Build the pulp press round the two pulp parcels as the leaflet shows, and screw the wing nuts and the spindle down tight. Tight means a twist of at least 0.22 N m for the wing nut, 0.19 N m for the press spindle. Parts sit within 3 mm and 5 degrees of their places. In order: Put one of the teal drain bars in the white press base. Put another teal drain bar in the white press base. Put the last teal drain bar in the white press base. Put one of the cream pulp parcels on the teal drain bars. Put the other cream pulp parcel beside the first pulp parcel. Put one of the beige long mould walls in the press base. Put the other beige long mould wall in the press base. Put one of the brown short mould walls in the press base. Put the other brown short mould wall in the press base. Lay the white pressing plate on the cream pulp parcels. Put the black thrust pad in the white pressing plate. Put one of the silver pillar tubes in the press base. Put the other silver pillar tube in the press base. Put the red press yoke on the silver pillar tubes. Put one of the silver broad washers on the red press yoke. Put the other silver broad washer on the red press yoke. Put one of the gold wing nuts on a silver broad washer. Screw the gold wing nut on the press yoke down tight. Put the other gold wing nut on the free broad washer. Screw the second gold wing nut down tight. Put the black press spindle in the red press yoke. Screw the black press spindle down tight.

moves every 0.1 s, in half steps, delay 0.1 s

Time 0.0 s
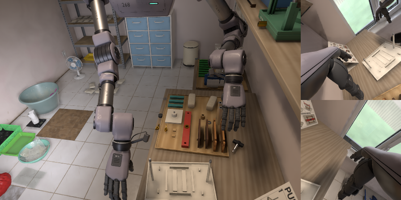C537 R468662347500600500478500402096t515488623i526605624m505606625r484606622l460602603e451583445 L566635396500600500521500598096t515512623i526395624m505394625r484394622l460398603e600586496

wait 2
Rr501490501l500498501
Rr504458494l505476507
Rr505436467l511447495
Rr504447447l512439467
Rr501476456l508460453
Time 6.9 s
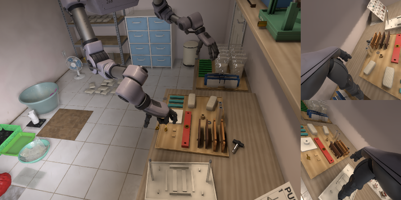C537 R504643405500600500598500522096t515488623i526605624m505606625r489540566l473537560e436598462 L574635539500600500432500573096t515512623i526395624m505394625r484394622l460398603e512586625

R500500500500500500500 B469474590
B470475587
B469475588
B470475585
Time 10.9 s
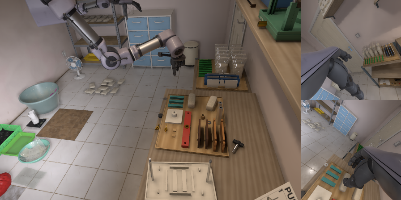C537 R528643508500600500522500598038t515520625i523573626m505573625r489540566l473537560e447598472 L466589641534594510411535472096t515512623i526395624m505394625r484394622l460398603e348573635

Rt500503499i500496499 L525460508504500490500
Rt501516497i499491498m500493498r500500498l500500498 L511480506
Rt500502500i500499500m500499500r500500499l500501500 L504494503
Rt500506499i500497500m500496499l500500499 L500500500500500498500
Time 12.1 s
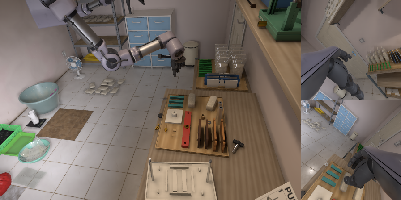C537 R528646508500600500522500598031t515524624i522569625m505570625r489540566l473538559e447601472 L472582643540591513414543473096t515512623i526395624m505394625r484394622l460398603e354579635

R500556500e500544500 L500556500e500556490
R498552500e500544500 L500550500e501550494
R500546500e500544500 L500546500e500546498
R500542500e500544500 L500542500e500544500
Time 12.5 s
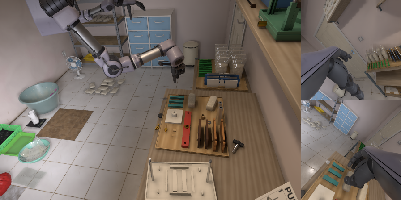C537 R528657508500600500522500598031t515524624i522569625m505570625r489540566l473538559e447610472 L472593643540591513414543473096t515512623i526395624m505394625r484394622l460398603e354589634

R500542500e500542500 L500544500e500544498
R500540500e500542500 L500540500e502540500
R500542500e500542500 L500542500e500542500
R500538500e500542500 L500538500e502538502
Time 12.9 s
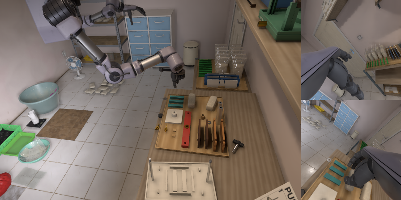C537 R528666508500600500522500598031t515524624i522569625m505570625r489540566l473538559e447619472 L472602643540591513414543473096t515512623i526395624m505394625r484394622l460398603e354599633

R500542500e500542500 L500542500e500542502
R500542500e500544500 L500542500e500542500
R500542500e500542500 L500542500e500542500
R500542500e500542500 L500540500e502542500
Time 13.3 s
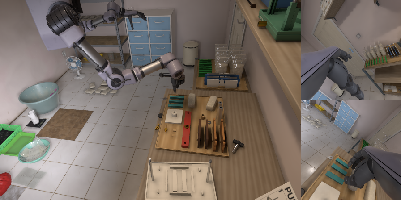C537 R528675508500600500522500598031t515524624i522569625m505570625r489540566l473538559e447628472 L472611643541590513414543473096t515512623i526395624m505394625r484394622l460398603e354607634

R500542500e500542500 L500542500e500542500
R500542500e500542500 L500542500e500542500
R500540500e500542500 L500542500e500542500
R500540500e500542500 L500540500e502542502
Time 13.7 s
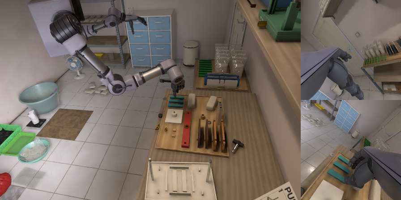C537 R528684508500600500522500598031t515524624i522569625m505570625r489540566l473538559e447637472 L472620643541590513414543473096t515512623i526395624m505394625r484394622l460398603e354616633

R500536500e500542500 L500536500e501536504
R500530500e500542500 L500530500e500530510
R500520500e500530500 L500520500e500520510
R500510500
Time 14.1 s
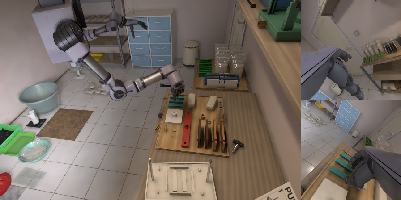C537 R528691508500600500522500598031t515524624i522569625m505570625r489540566l473538559e447646472 L472628643541590513414543473096t515512623i526395624m505394625r484394622l460398603e354624635

hold
hold
hold
hold
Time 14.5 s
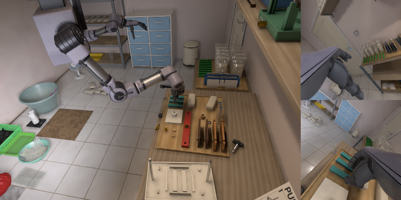C537 R528692508500600500522500598031t515524624i522569625m505570625r489540566l473538559e447648472 L472629643541590513414543473096t515512623i526395624m505394625r484394622l460398603e354625635

R499516504
R499532508
R498546512
R498552512
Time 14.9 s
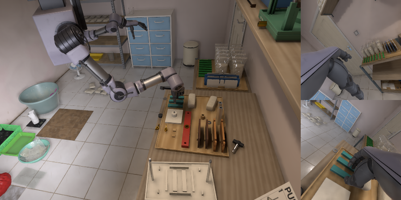C537 R528697509500600500522500598031t515524624i522569625m505570625r489540566l473538559e446648473 L472629643541590513414543473096t515512623i526395624m505394625r484394622l460398603e354625635

R498546510
R499540506
R500530502
R500524500
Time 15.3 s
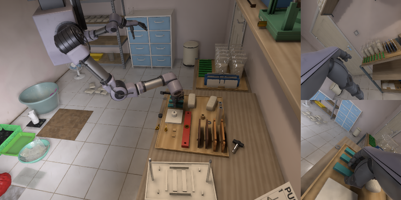C537 R527706511499600500522500598031t515524624i522569625m505570625r489540566l473538559e447647474 L472629643541590513414543473096t515512623i526395624m505394625r484394622l460398603e354625635

R500516500
hold
hold
Rt500501500i500498500m500499500
Rt500505500i499495500m500496500
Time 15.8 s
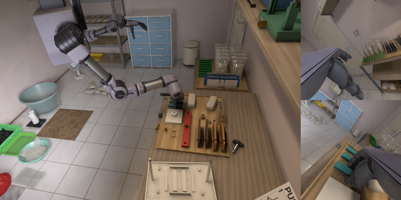C537 R528708511500600501522499598031t515524624i522569625m505569625r489540566l473538559e447647475 L472629643541590513414543473096t515512623i526395624m505394625r484394622l460398603e354625635

hold
Ri500495500m500496501
Rt500503501m500496501
Rt500501500m500501500
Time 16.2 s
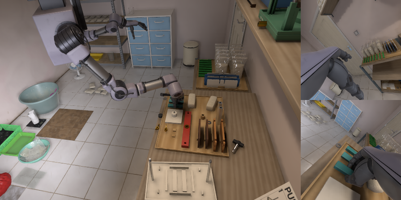C537 R528709511500600501522499598021t515528624i522564626m505564625r489540566l473538559e447647474 L472629643541590513414543473096t515512623i526395624m505394625r484394622l460398603e354625635

Rt501509497i500495498m500498498r500500498l500500498
Rt502517494i499492497m500495497r500500497
Rt502518494i499491497m500493497l500500497
Rr500500497
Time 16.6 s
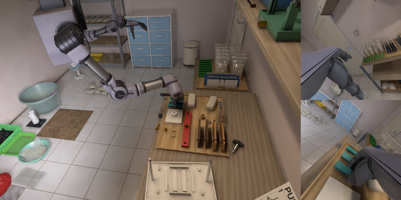C537 R528709511500600501522499598017t515531623i522563625m505563624r489540564l473538558e447647474 L472629643541590513414543473096t515512623i526395624m505394625r484394622l460398603e354625635

Ri499490497m500493498r500500497l500500498
Rt502517495l500500498
Rr500500497l500500498
hold
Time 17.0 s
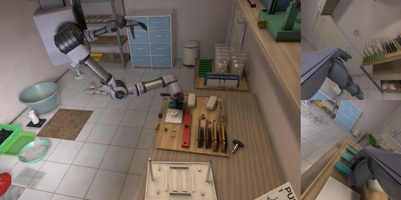C537 R528709511500600501522499598017t515530624i522562625m505562624r489540561l473538555e447647474 L472629643541590513414543473096t515512623i526395624m505394625r484394622l460398603e354625635

R500500502r500501497l500501498
R500482502
R500458500
R499430494r500501499l500501498
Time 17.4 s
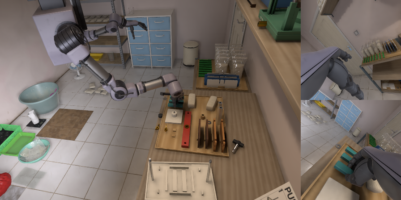C537 R527706511500600500522500598017t515531624i522563625m505563624r488541558l473538553e447647475 L472629643541590513414543473096t515512623i526395624m505394625r484394622l460398603e354625635

R499418480500504500500
R500438443500516500500
R500472405500528502500r500501499l500501499
R499492384500534502500
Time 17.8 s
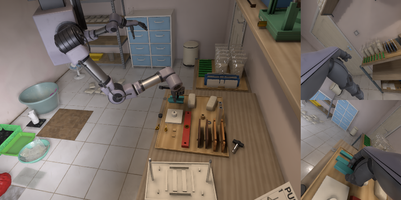C537 R528692504501600500529499596017t515531624i522563625m505563624r488542557l472539551e445649470 L472629643541590513414543473096t515512623i526395624m505394625r484394622l460398603e354625635

R500498378500536500500
R500500382500536500500
R498500380500536500500
R498500378500536500500
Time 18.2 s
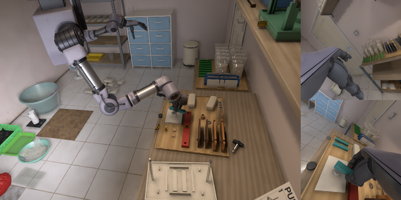C537 R528692478500600500554500584017t515531624i522563625m505563624r488542556l472540551e439650447 L472629643541590513414543473096t515512623i526395624m505394625r484394622l460398603e354625635

R500500380500536500500
R500502382500536500500
R499500384500536500500
R500500382500536500500
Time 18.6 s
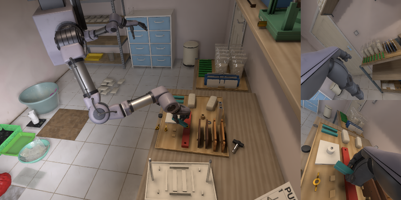C537 R528692453500600500574500567017t515531624i522563625m505563624r488542556l472540551e433643425 L472629643541590513414543473096t515512623i526395624m505394625r484394622l460398603e354625635

R500500380500536500500
R500500380498534500500
R500502382498534498500
R500500380500536498500
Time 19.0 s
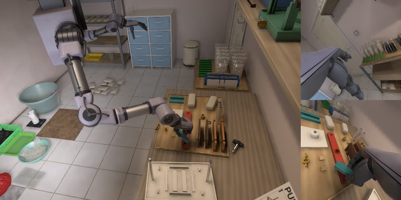C537 R529692427499600500589500546017t515531624i522563625m505563624r488542556l472540551e429632408 L472629643541590513414543473096t515512623i526395624m505394625r484394622l460398603e354625635

R498500380500536500500
R500500380498536500500
R499500384498536500500
R498502382500536500500t501517494
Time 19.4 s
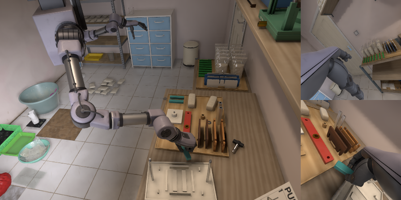C537 R529692402500600500598500521017t515531624i522563625m505563624r488542556l472540551e427621398 L472629643541590513414543473096t515512623i526395624m505394625r484394622l460398603e354625635

R499504384500536500500
R501518399498530500500
R500534419498524500500
R500542451498516500500
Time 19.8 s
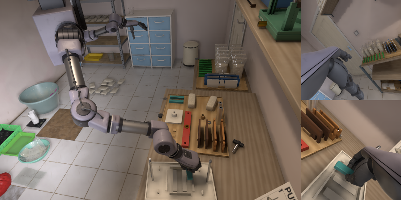C537 R529694378500600501600500497017t514531623i522563625m505563625r488542556l472540551e430618396 L472629643541590513414543473096t515512623i526395624m505394625r484394622l460398603e354625635

R501538482
R500528498
hold
hold
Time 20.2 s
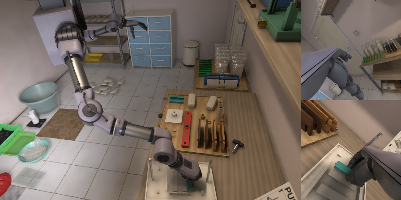C537 R529701374500600500600500492017t514531623i522563625m505563625r488542556l472540551e434623401 L472629643541590513414543473096t515512623i526395624m505394625r484394622l460398603e354625635

hold
hold
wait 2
R500510502500502500500
R502518502
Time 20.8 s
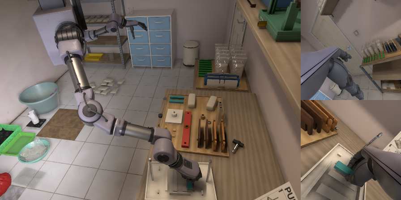C537 R529701374500600500600500492017t514531623i522563625m505563625r488542556l472540551e434623401 L472629643541590513414543473096t515512623i526395624m505394625r484394622l460398603e354625635

R502520502498502498500
R500514500498500498500t502513497i499493498m500494498
R498508500t501504499i500498499m500498499
Rt500499500i500501500m500501500
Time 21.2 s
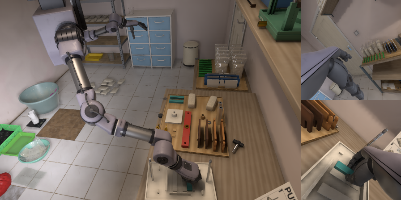C537 R529705374501600499600499491017t514531624i522563625m505563625r488542556l472540551e435626404 L472629643541590513414543473096t515512623i526395624m505394625r484394622l460398603e354625635

hold
Rt500499500i500501500m500501500
R500502500t500499500i500501500m500501500
Rt500497500i500503500m500503500
